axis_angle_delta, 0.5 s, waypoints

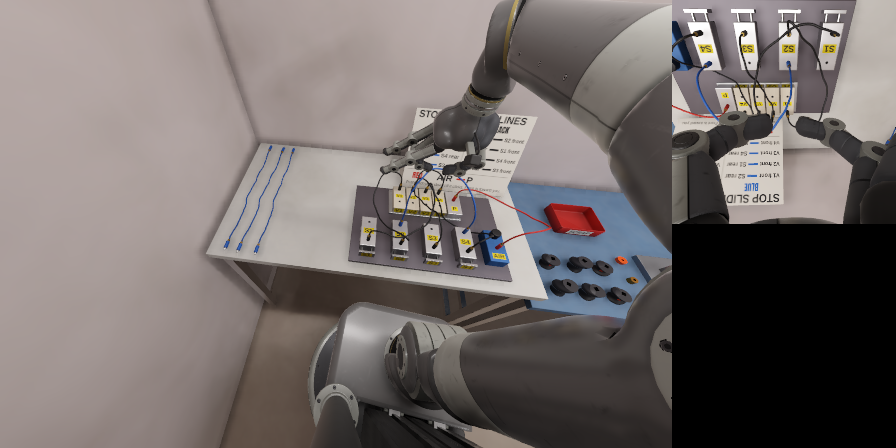R 458 21 1156, 12 3 -99, -4 100 3, 23, tips 0 -24 157, 30 125 157, 0 22 160, -30 123 158. Base. Head 13 57. Camera 8 172 1545, 53 12 -84, 22 -98 0

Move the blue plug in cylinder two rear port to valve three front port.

position: 0.1 0.9 -15.0; rotation: 0.04 -0.09 0.99 31.2; gripper: 2.3; thumb: 0.0 0.0 0.0; index: 0.0 0.0 0.0; middle: 0.0 0.0 0.0; ring: 0.0 0.2 -0.1
base: 0.0 0.0 0.0
